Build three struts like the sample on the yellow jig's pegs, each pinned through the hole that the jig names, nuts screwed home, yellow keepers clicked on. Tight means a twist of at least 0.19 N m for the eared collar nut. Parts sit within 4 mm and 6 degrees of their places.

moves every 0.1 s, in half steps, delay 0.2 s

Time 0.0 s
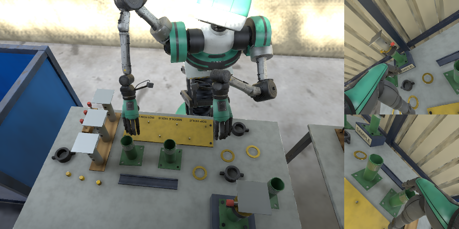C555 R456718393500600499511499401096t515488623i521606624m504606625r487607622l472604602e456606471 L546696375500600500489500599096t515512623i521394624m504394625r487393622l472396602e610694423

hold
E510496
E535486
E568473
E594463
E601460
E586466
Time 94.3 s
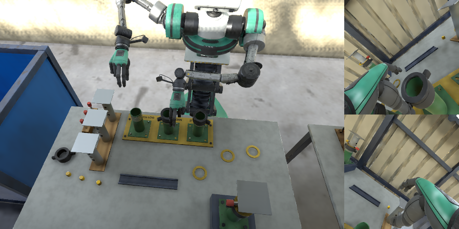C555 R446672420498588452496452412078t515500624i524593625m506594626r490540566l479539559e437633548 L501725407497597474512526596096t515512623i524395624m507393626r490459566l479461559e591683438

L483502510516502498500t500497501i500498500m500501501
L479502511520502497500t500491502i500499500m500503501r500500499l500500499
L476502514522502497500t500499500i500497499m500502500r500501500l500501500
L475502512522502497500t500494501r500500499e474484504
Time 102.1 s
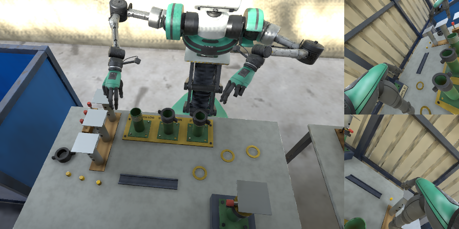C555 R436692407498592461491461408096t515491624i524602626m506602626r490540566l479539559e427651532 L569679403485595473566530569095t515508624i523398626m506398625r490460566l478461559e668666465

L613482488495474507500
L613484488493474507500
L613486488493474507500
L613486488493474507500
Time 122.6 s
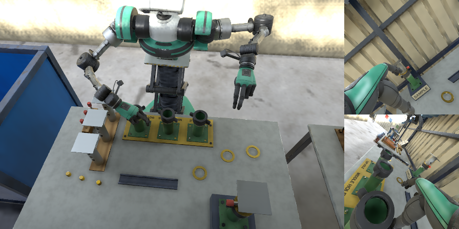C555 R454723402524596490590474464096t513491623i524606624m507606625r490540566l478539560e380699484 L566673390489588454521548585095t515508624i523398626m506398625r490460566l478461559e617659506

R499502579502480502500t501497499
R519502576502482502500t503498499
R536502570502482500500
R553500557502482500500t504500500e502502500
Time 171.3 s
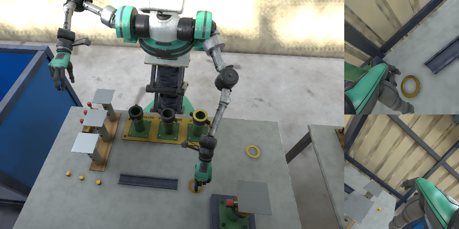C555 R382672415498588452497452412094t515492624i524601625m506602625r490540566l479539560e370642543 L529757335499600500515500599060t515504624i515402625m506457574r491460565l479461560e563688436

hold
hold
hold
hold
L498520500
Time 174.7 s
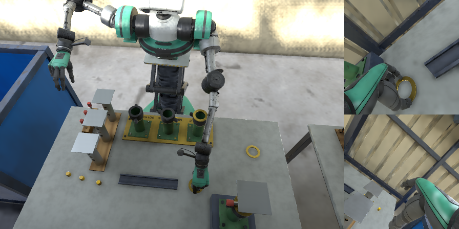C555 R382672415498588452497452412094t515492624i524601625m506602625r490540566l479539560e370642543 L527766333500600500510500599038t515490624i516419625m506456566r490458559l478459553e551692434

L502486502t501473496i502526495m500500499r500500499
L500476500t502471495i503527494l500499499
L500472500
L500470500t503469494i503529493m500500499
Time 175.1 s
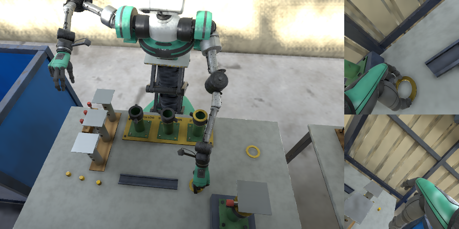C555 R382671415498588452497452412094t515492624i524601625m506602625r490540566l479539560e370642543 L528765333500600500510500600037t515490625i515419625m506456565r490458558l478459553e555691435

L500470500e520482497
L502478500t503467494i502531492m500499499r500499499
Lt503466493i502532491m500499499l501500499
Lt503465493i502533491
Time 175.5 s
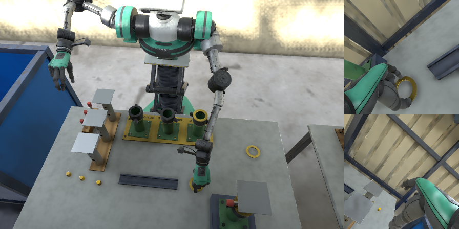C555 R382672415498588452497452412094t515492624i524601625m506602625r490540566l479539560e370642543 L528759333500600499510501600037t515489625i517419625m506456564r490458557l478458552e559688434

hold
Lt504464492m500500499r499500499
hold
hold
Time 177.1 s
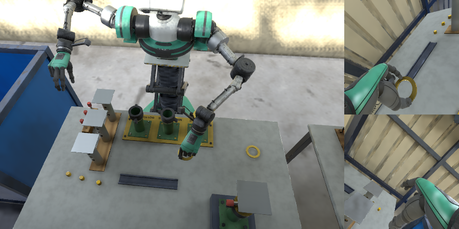C555 R382671415498588452497452412094t515492624i524601625m506602625r490540566l479539560e370642543 L512724363495600504557500582038t515489625i516419625m506455563r490457556l478459551e586678443

L456446599505532503500
L454452603503524504500
L455464607502514502500
L455476609
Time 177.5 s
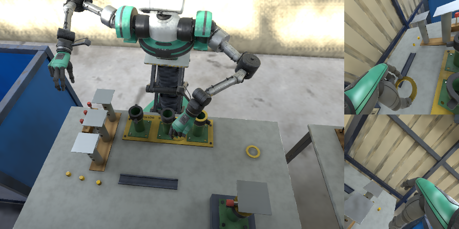C555 R382672415498588452497452412094t515492624i524601625m506602625r490540566l479539560e370642543 L503713383494600507574500568038t515489625i516419625m506455563r490457556l478459551e591675447

L457492609e516490512
L460506605
L469514583
L480516555
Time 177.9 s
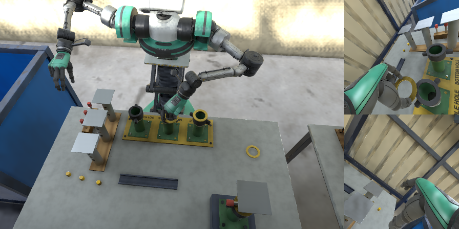C555 R382672415498588452497452412094t515492624i524601625m506602625r490540566l479539560e370642543 L495710405494600507575500566038t515489625i516419625m506455563r490457556l478459551e594674449

L492510527
L497504510
hold
hold
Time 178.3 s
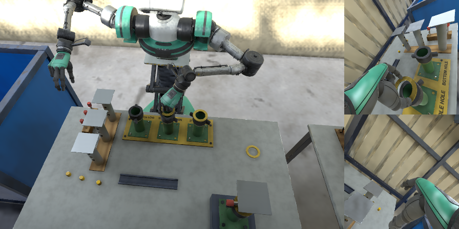C555 R382672415498588452497452412094t515492624i524601625m506602625r490540566l479539560e370642543 L492713412494600508575500566038t515489625i516419625m506455563r490457556l478459551e595675450

L500510500502500502500
L500522500504500501500
L502530500504500501500
L502526500502500502500
L502522500
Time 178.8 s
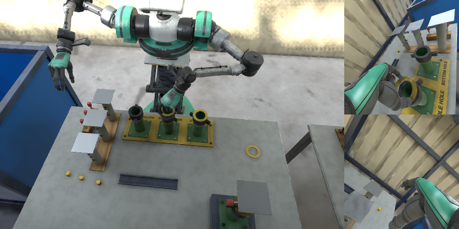C555 R382672415498588452497452412094t515492624i524601625m506602625r490540566l479539560e370642543 L492716412493599510575499566038t515489625i516419625m506455563r490457556l478459551e595676450

L500516502
hold
L500502500
hold
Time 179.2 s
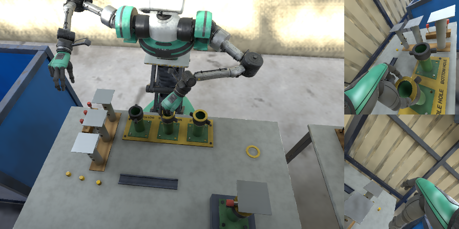C555 R382672415498588452497452412094t515492624i524601625m506602625r490540566l479539560e370642543 L492720412492599510575499566038t515489625i516419625m506455563r490457556l478459551e595677451

hold
Lt502481498i501517497
Lt500501500i500501500
Li500499501
Lt500502500i500498501
Lt500503500i500497501
Lt500504500i500495501
Lt500512500i500486500m500501504r500501502l500501501
Lt500515499i500482499m500501506r500502506l501502505
Lt500514499i500482498r500501505
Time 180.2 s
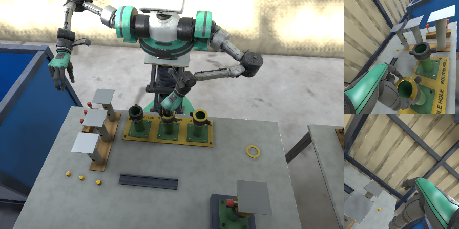C555 R382672415498588452497452412094t515492624i524601625m506602625r490540566l479539560e370642543 L492720412492599510575499566041t515492625i516418626m506455563r490457556l478459551e595677451

Lt500505499i500494499m500500506r500501503l500501503
Li500501500m500500506r500500502l500500502
Lt500498500r500500502
Lr500499503
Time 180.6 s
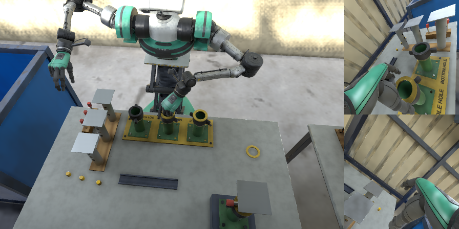C555 R382672415498588452497452412094t515492624i524601625m506602625r490540566l479539560e370642543 L492720412492599510575499566064t515506624i516399625m506456570r490459561l478461556e595678451

Lr500500502l500500502
Lr500500502
L500496500
L502480500r500501501l501500501
L508460499r500501501
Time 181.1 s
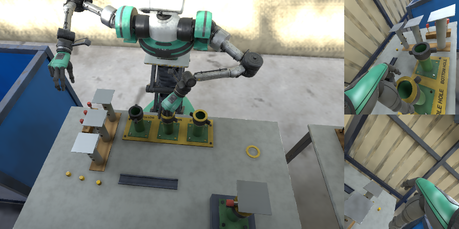C555 R382672415498588452497452412094t515492624i524601625m506602625r490540566l479539560e370642543 L492720412492599510575499566061t515505624i516402625m506456574r490459565l478461558e595677451

L533444493500498498500
L563440485500496498500
L592454477498496498500
L609476472498496498500
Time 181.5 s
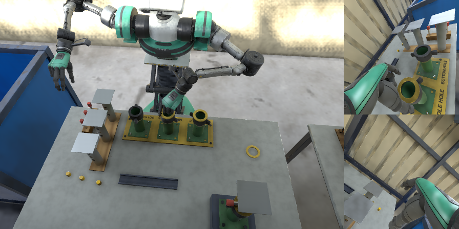C555 R382672415498588452497452412094t515492624i524601625m506602625r490540566l479539560e370642543 L497712411493599510575499567061t515505624i516402625m506456574r490460566l479461559e599674454

L615500470497496496500
L615512468497496496500
L613522468497496496500
L613530470497496496500
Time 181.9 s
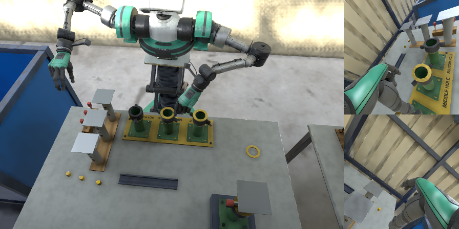C555 R382671415498588452497452412094t515492624i524601625m506602625r490540566l479539560e370642543 L518708405494600508573499569061t515505624i516402625m506456574r490460566l479461559e609670468

L611536470498496498500
L609540470496496499500
L607544471495496497500
L605548471497496496500
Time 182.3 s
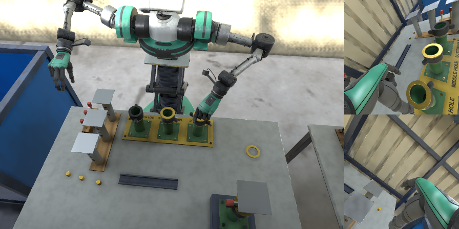C555 R382672415498588452497452412094t515492624i524601625m506602625r490540566l479539560e370642543 L541714399495600506571500571061t515505624i516402625m506456574r490460566l479461559e614667479

L605552471497496496500
L605554471497496496500
L603556471495496497500
L601558471496496499500
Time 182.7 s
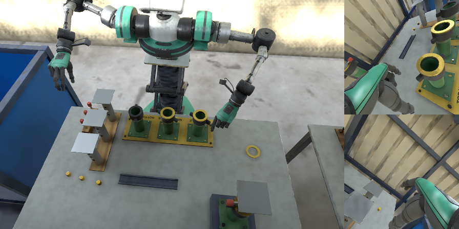C555 R382672415498588452497452412094t515492624i524601625m506602625r490540566l479539560e370642543 L562724393497600503569500573061t515505624i516402625m506456574r490460566l479461559e615666484

L599562474498496498500
L597562474497496496500
L595564474497496496500
L595566474
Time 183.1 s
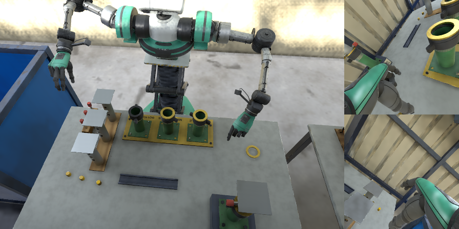C555 R382672415498588452497452412094t515492624i524601625m506602625r490540566l479539560e370642543 L582736387498600502567500574061t515505624i516402625m506456574r490460566l479461559e615668482

L593566475498498498500e484526460
L585562476
L568548478
L545538490
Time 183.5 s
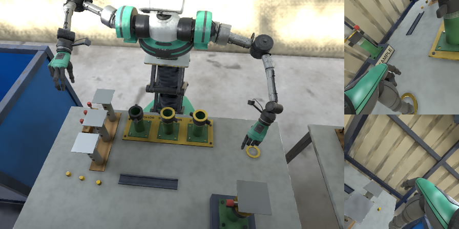C555 R382671415498588452497452412094t515492624i524601625m506602625r490540566l479539560e370642543 L601750382499600500566500575061t515505624i516402625m506456574r490460566l479461559e612674475

L523518495
L510506499
hold
hold
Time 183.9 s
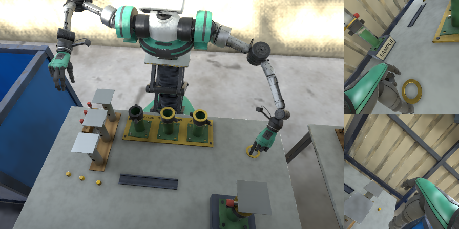C555 R382672415498588452497452412094t515492624i524601625m506602625r490540566l479539560e370642543 L610756380499600500566501576061t515505624i516402625m506456574r490460566l479461559e609677471

hold
L500518498
L498538498
L496548501
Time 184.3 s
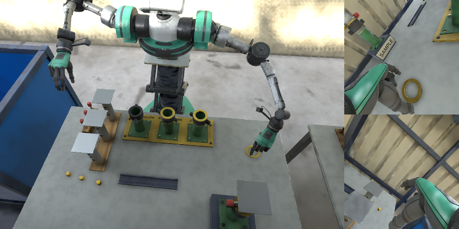C555 R382672415498588452497452412094t515492624i524601625m506602625r490540566l479539560e370642543 L610757379499600500565501576061t515505624i516402625m506456574r490460566l479461559e609678470

L498546500
L500538500
L500530500
L500516500
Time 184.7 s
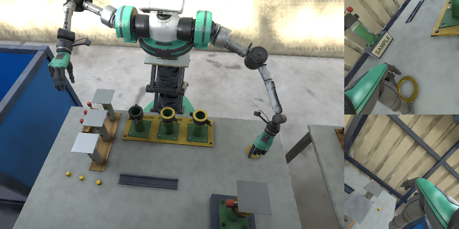C555 R382672415498588452497452412094t515492624i524601625m506602625r490540566l479539560e370642543 L609767379499600500566500576061t515505624i516402625m506456574r490460566l479461559e606683467

Li499500500
hold
Lt500498500
Lt500498501
hold
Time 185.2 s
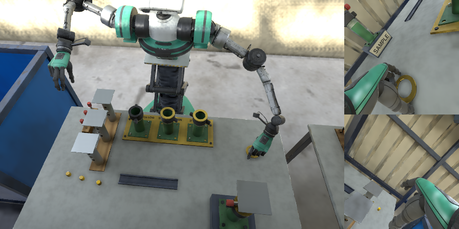C555 R382672415498588452497452412094t515492624i524601625m506602625r490540566l479539560e370642543 L609768379500600500565500576062t515506624i515402625m506456574r490460566l479461559e606684467

L500510500
Lt500494500i500505500
Lt500495500
hold
Lt500491502i501510502
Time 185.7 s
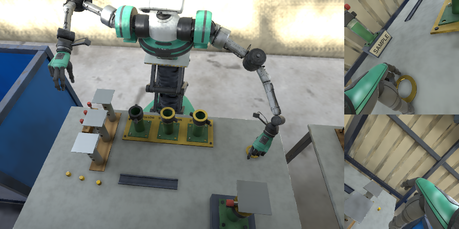C555 R382672415498588452497452412094t515492624i524601625m506602625r490540566l479539560e370642543 L609768379500600500565500576062t515506624i515403625m506456574r490460566l479461559e605684467

Lt500474502i501525501m500500498r500500498l500500498
Lt501460499i502538498m500500497r500500497
Lt502461497i503537496m500500497l501500497
L500516502t501473498i502522498m500500497r500500497
Lt501485500i501513500m500500497r500500497l501499498
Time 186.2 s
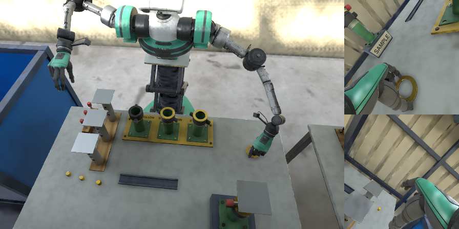C555 R382672415498588452497452412094t515492624i524601625m506602625r490540566l479539560e370642543 L609767379500600499565501576045t515496625i515416626m506456572r490460564l479461557e606683467

Lt500499500i500498500m500500497l500500498
Lt500511500i499488500m500500497r500500497l500500498
Lt501509500i500489500m500500497r500499497l500500498
Lt501493500i501503500m500500499r500499499l500499499
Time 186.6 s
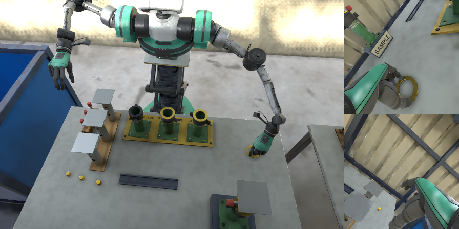C555 R382672416498588452497452412094t515492624i524601625m506602625r490540566l479539560e370642543 L609766379500600499565501576036t515489625i515421626m506456568r490460561l479460555e606683467

Lt501486498i501517496
L503516506t501484498i501519496
L501512504t501489499i500511497
L500506502t502488499i501511497m500500501l500500501
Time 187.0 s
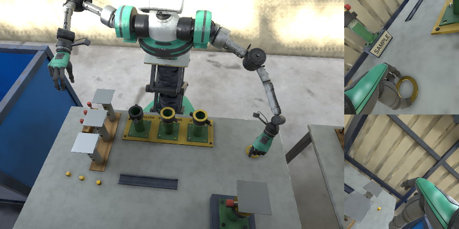C555 R381672415498588452497452412094t515492624i524601625m506602625r490540566l479539560e370642543 L609767379500600500565500576036t514489625i515420625m506456566r490459559l478460553e606683467

L500498502t502488499i502513497
L500492502t502486499i502514497
L500484502
L500476502t501483498i501515496m500500499r500499500l501500500
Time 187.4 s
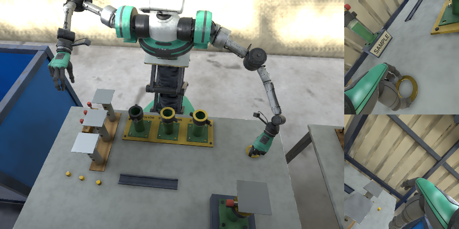C555 R382672415498588452497452412094t515492624i524601625m506602625r490540566l479539560e370642543 L609766379500600500566500576036t515489625i516419624m506456567r490459559l478460554e606683468

L498470500t500481498i501516496l501500499
L500470500
L500472500t501481497i501514496r500500499
L502482500m500500499
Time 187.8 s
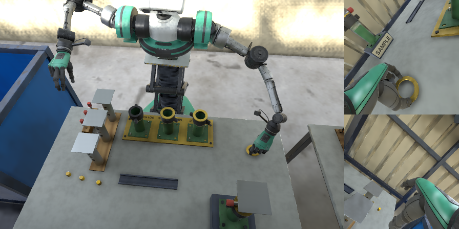C555 R382671415498588452497452412094t515492624i524601625m506602625r490540566l479539560e370642543 L609762379500600500565501576021t515479624i517430621m506456567r490458560l479459554e608680469

L500490500t500525500i498480498m500501508r500502507l500501506
Lt499523495i498481494
Li498485494m500500507l500501505
Lt499505493i499498492
